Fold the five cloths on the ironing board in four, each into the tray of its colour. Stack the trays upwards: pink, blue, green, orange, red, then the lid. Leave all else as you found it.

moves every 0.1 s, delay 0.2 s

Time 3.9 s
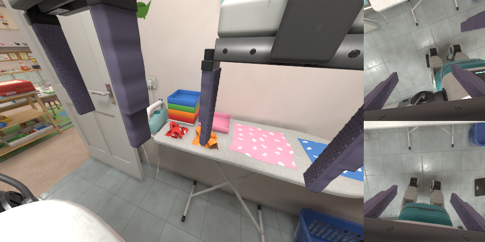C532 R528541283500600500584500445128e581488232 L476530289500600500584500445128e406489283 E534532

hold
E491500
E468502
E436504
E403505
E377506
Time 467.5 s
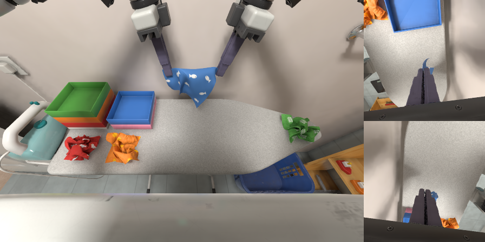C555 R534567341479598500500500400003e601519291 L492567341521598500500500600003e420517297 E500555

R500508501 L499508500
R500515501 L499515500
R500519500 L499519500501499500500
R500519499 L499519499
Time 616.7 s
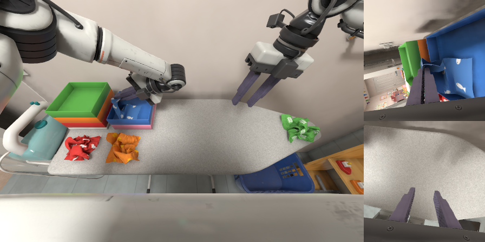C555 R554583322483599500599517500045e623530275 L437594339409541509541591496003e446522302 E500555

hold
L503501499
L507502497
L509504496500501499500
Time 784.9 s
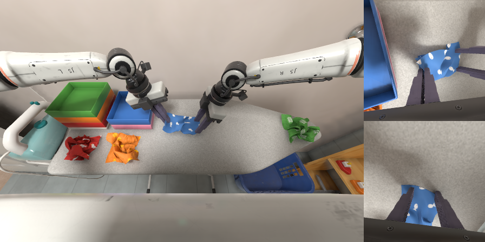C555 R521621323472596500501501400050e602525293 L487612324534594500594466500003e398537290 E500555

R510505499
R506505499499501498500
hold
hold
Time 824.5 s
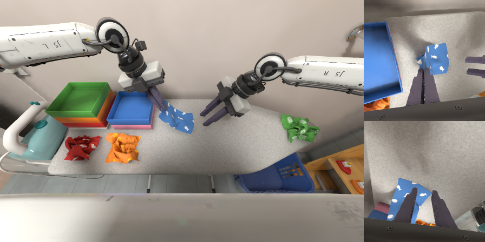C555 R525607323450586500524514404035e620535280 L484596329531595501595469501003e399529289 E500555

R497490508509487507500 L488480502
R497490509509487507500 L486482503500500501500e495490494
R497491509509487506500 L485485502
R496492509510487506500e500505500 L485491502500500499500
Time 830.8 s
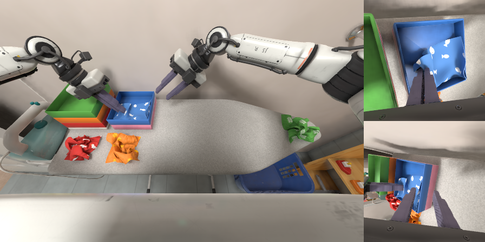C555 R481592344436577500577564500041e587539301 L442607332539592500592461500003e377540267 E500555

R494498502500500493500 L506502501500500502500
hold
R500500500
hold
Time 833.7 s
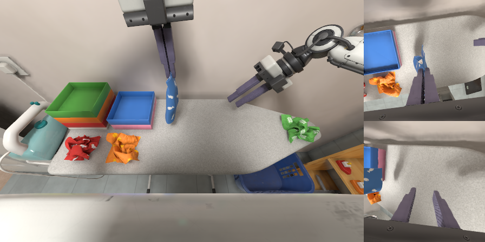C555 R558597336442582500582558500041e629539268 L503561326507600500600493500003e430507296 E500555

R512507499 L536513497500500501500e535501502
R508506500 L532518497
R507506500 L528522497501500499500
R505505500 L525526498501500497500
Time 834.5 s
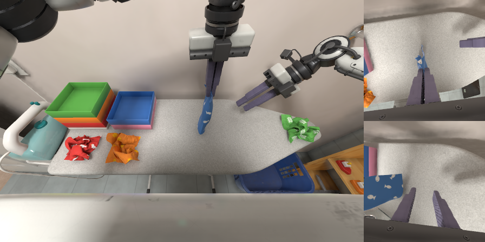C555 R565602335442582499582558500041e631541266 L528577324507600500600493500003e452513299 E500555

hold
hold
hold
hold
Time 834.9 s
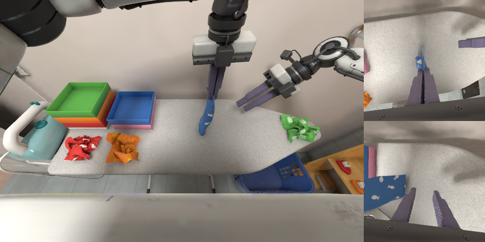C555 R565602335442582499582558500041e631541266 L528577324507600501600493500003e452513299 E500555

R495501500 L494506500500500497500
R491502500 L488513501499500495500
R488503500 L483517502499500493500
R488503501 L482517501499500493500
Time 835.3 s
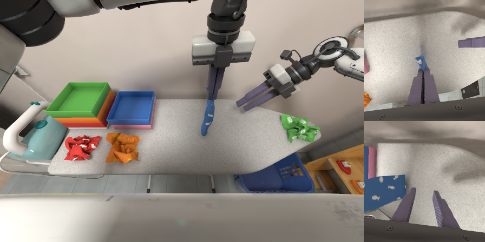C555 R563603335442582500582558500041e630541266 L525580324511599500599489500003e447515300 E500555

R488502500 L480517500499500494500
R488502500 L479518500500500495500
R488502500 L477518500500500495500
R488502500 L477519500500500495500
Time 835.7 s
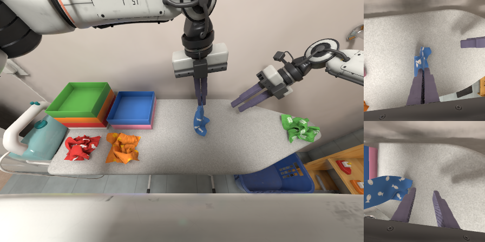C555 R559604335442582499582558500041e629542268 L518586324519598500598481500003e432520301 E500555

R487502500 L476519500500500495500
R487502500 L477520499500500496500e469512493
R487503500 L478520500500500496500e472511492
R487504500 L479521500500500496500
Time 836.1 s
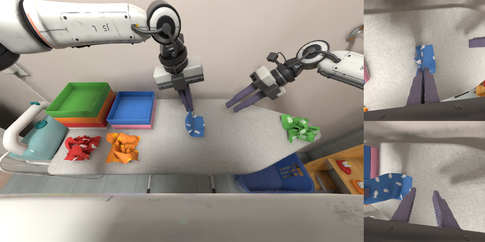C555 R553605335442582499582558500041e628542270 L508595324527596500596473500003e417526298 E500555

R486505500 L479521501500501496500
R486505500 L480520500499500496500
R485506500 L481519500500500497500
R485506500501500500500 L482519500500500498500
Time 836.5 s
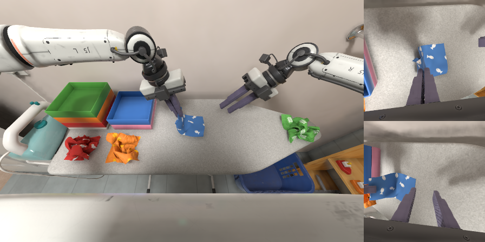C555 R547607335442582499582558500041e626543273 L498605324534594500594466500003e406533294 E500555

R484506500 L483517500
R485506500 L485514500500500499500
R491504500 L491509500
hold
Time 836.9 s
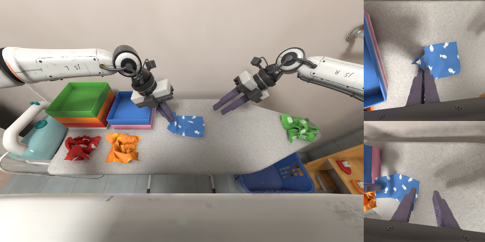C555 R541609335443582500582557501041e623544276 L491611324536593500593464500003e400537291 E500555

R500500500
hold
hold
R493502499500500495500
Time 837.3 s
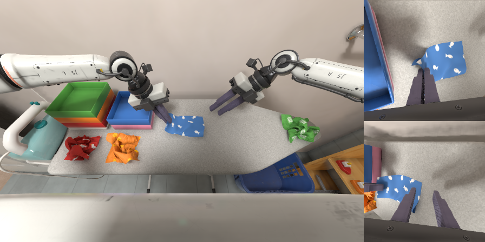C555 R539610335443582500582557501041e623544276 L489613324536593500593464500003e399538290 E500555

R486504498500501490500
R482505498500500487500e480486522
R483506498499500485503e476484525
R484508499500500484500e473486524
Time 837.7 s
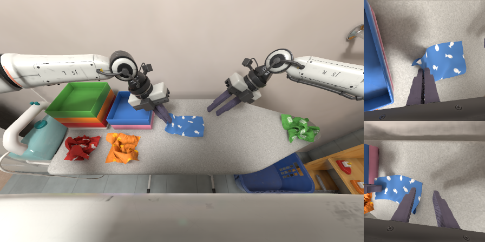C555 R534612335453588500588547500041e618541282 L489613324536593500593464500003e399538290 E500555

R485509499500500484500e469487524
R486509499500500484500
R487509499500500484500
R489509500500500484500
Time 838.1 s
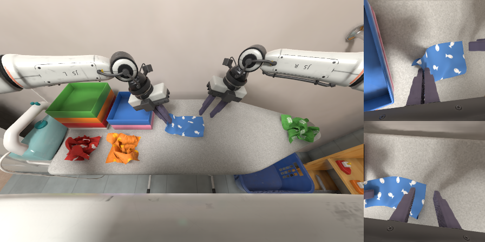C555 R528614334473596500596527500044e604535293 L489613324536593500593464500003e399538290 E500555

R492510500500500485500
R495512500500500489500
R499513500500500494500
R501508500
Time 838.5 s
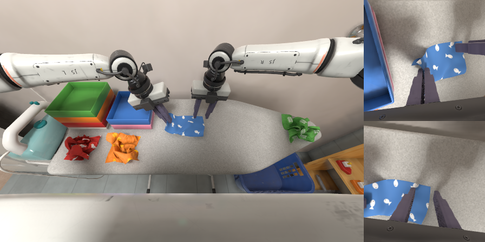C555 R524618334496600500600504500044e590533300 L489613324536593500593464500003e399537290 E500555

R501503500
hold
hold
hold
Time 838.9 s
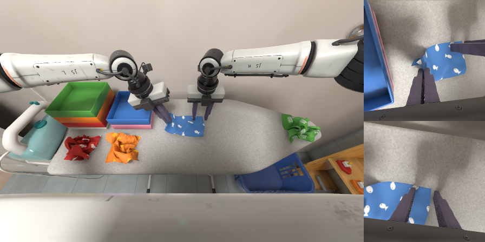C555 R524621334499600500600501500044e588534300 L489613324536593500593464500003e399537290 E500555

hold
R500501500500500499500
R500503500
hold
R500503500
R500504500
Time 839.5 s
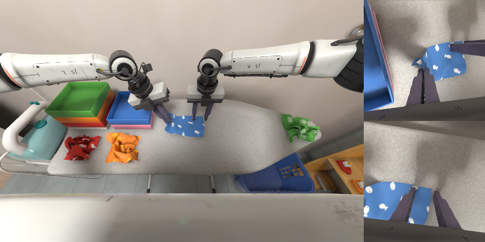C555 R524622334500600500600500500044e588534300 L489613324536593500593464500003e399538290 E500555

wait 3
R499504500500500500494
R498503500
R496503500500500500488
R495503500
R495503499500500500481
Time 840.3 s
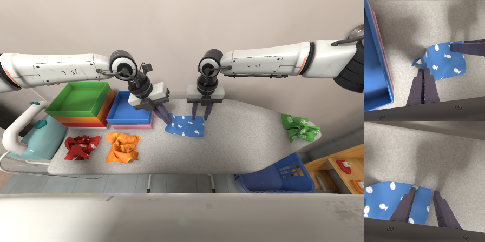C555 R523622334499600500600501500044e588534300 L489613324536593500593464500003e399538290 E500555

R497503499
R496503499500500500492
R495503499
R495503499500500500490
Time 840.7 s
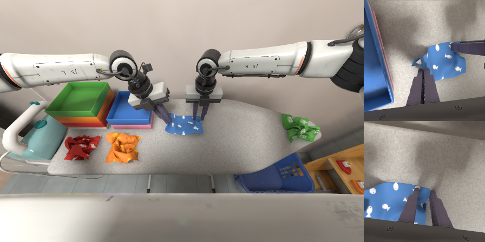C555 R522622334499600500600501500021e586534301 L489613324536593500593464500003e399538290 E500555

R495504499500500501490
R495504499500500501491
R495503499500500501491
R496503499499500500492
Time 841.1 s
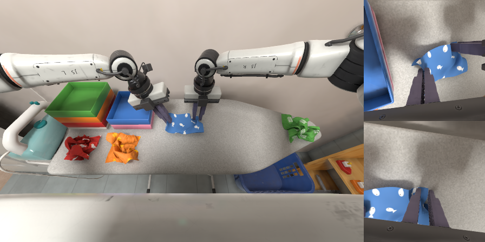C555 R520622334498600500600502500016e586534301 L489613324536593500593464500003e399537290 E500555

R497503499499500500492
R498503499500500501492
hold
hold
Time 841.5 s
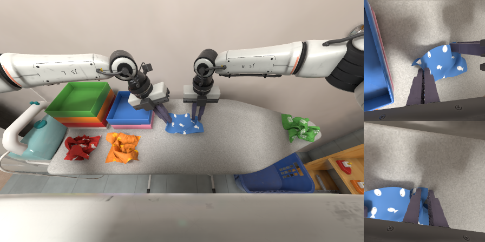C555 R520622334498600500600502499016e585534301 L489613324536593500593464500003e399537290 E500555

R500500500500500500500
R499498500
R499495500
R500492499500499500500
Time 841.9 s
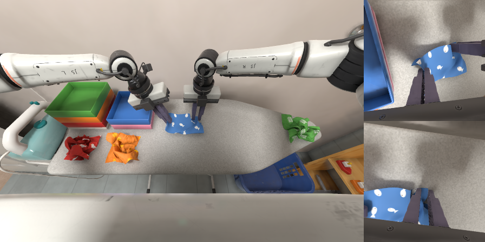C555 R520621334498600500600502499016e586534301 L489613324536593500593464500003e399537290 E500555

R501492499
R501492500
R501492501
R501493501
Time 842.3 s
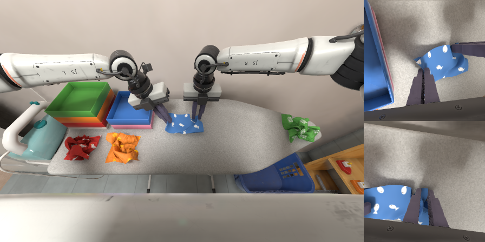C555 R520617334498600500600502500016e586532301 L489613324536593500593464500003e399537290 E500555

R501494500
hold
hold
R500500500
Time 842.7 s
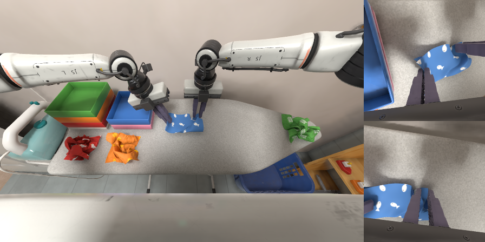C555 R520615334498600500600502500016e587531300 L489613324536593500593464500003e399537290 E500555

hold
L500501500
L499504500
L497507500
L496508500500500499500
L496508500
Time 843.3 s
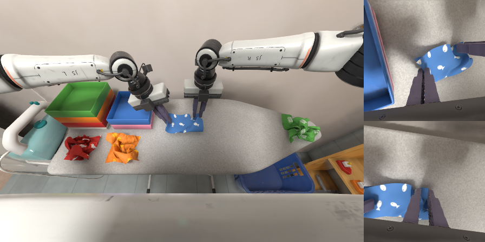C555 R520615334498600500600502500016e587531300 L489615324536593500593464500003e399538290 E500555

L496508500
L497508499500500499500
L498505499
L499503499500500500500
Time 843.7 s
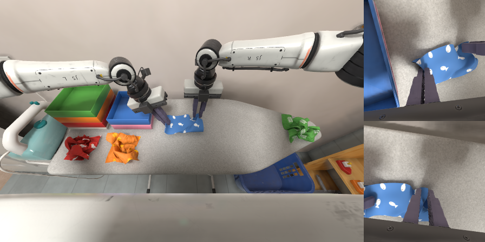C555 R520615334498600500600502500016e587531300 L487617324537593500593463500003e397540289 E500555

hold
hold
hold
hold
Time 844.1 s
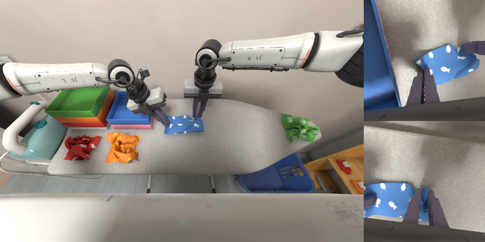C555 R520615334498600500600502500016e587531300 L487618324538593500593462500003e397541289 E500555

L498502499500500506512
L494502500500500512524
R501500500 L492502500500500516500
R501500500500500500495 L491500500500499517531
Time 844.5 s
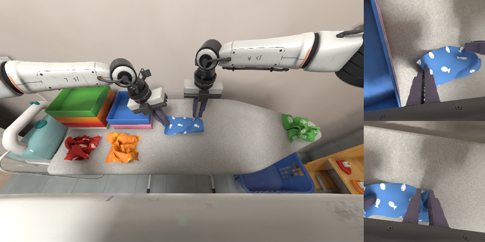C555 R520615334498600500600502500006e587531300 L485618324527596500596473500003e400539291 E500555

L492497500500499515500
L496497501500500508500
hold
L500500500
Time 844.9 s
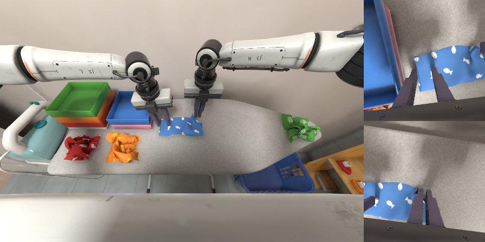C555 R521615334498600500600502500000e587531300 L483618324511599500599489501034e408534295 E500555

L500500500
hold
R501497500500498500500 L500494500500499500500
R501490500500494499500 L499483500500498500500
R502486501500491499500 L498475500500498500500
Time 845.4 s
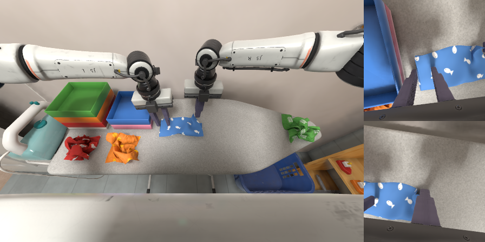C555 R521615334498600500600502500000e587531300 L483617324511599500599489501034e408533295 E500555

R501486501500490499500 L497473500500497500500
R501489500500490499510 L497474500499495499504
R500492499500489499509 L496474500498493497500
R498495499500488499516 L495475500498490495506
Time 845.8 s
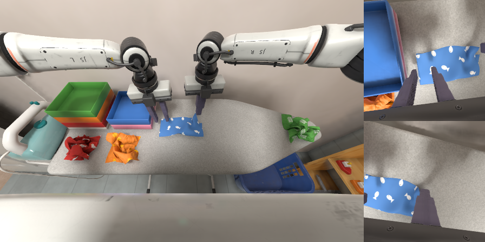C555 R521609334500600500599500516000e587529300 L482606324511599500599489506034e406529294 E500555

R496496499500488500500 L493475500497488493500
R495497499500489500514 L491476500497486492504
R494498498500489500500 L491477500497485492500
R494498498500488500507 L491479500496486492500e482495485
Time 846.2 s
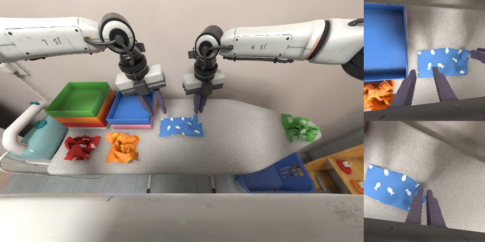C555 R520607334500600500595500531022e586528300 L479596324519598499596481521044e398526288 E500555

R495499498500489500500 L492481500496486492500
R496501498500491500503 L493482500495485492503
R497502499500493500500 L494484500494485493500
R498503499500495500500 L494486500494486493500
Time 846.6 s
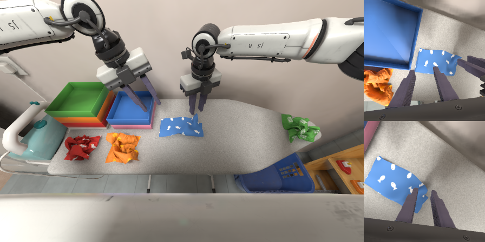C555 R518607333500600500589500546034e584528301 L475587324531595500586472543047e391525282 E500555

R499504499500496500500 L495487500493486493500
R499505499500496500505 L495488500493486492503
R499506500500496500500 L496489500494486492500
R499507500500496500500 L497491500494486493500
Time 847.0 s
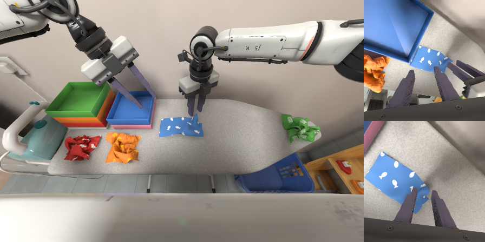C555 R517609332500600500584500554039e584529301 L473580324544590499568468566050e385526277 E500555

R499506500500497500500 L497491500493487494500
R500506500 L497491500492488494500
R500507500 L498492500492488494500
R500508500 L498493500493488494500
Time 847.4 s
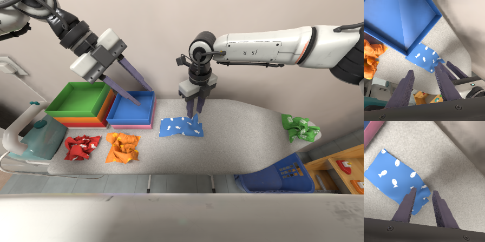C555 R517611332500600500582500558039e583531301 L471576324552585500550470581050e382528273 E500555

R500508500 L498494500493489495500
R500508500 L499495500493490495500
R500507500 L500495501493491496500
R500505500 L499496500495494497500
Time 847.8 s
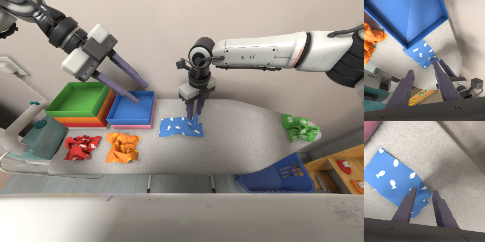C555 R517615332500600500582500558039e583533302 L471573324559581500533476591050e379529270 E500555

R500503500 L499498500498497498500
hold
hold
hold
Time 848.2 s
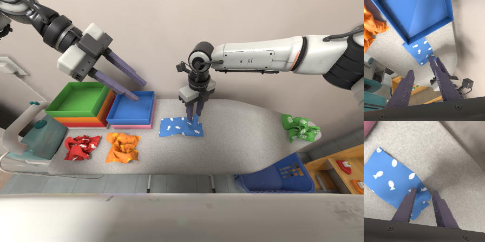C555 R517616332500600500582500557039e583533302 L470572324562578500526479594050e379530268 E500555

R501502501
R502505502
R503507503
R502506503
R501504502
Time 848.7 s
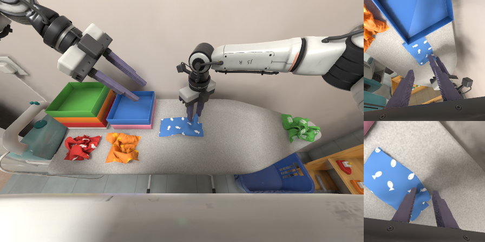C555 R517618333500600500582500558039e583535302 L470572324562579500526479594050e379530268 E500555

hold
hold
hold
R500500500500499500491
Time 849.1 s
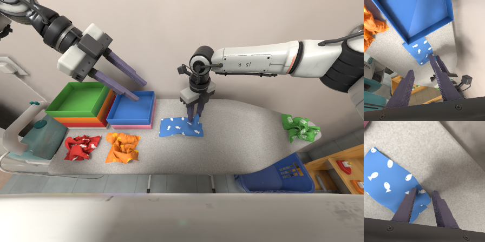C555 R518619334500600500582500557039e583535302 L470572324562579500526479594050e379529268 E500555

hold
hold
hold
hold
hold
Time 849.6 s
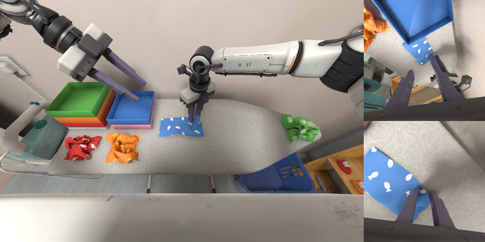C555 R518619334500600500581500558030e583535302 L470572324562579500526479594050e379529268 E500555

R501500500500500500490
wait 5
R500500500500500500480
hold
hold
hold
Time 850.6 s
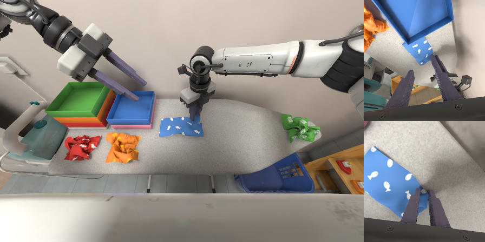C555 R518619334500600500581500558020e583535302 L470572324562579500526479594050e379529268 E500555

hold
hold
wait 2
R500491499500505501500 L500500500500499500500
R500481498500511502500 L500501500499498500500
